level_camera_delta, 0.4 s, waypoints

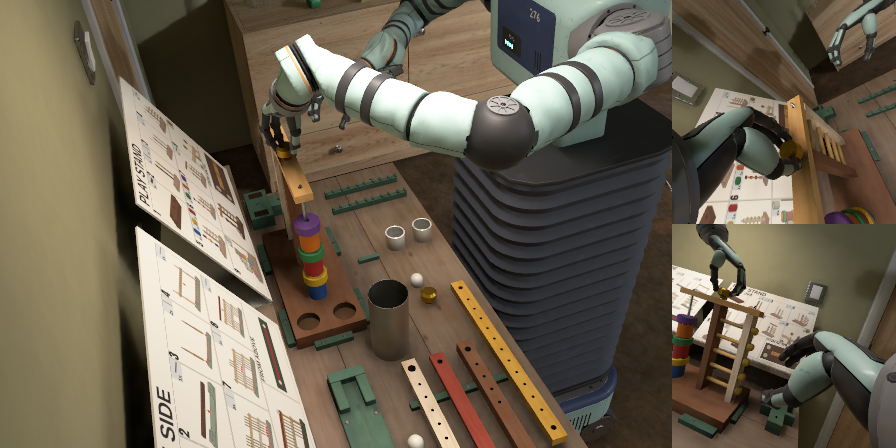R -73 672 1136, -27 71 -65, -85 -50 -19, 46, tips 12 10 105, 18 69 105, 4 68 105. L -137 577 902, 1 100 -1, 68 -1 -73, 23, tips 12 -21 104, 17 -57 105, 3 -56 105. Base. Camera 882, -6 64 77, 100 9 0

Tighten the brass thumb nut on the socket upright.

R501499500500500500500t500499500i500500500 L502498501500403500507t501503500i500497500m500496500 B500500500
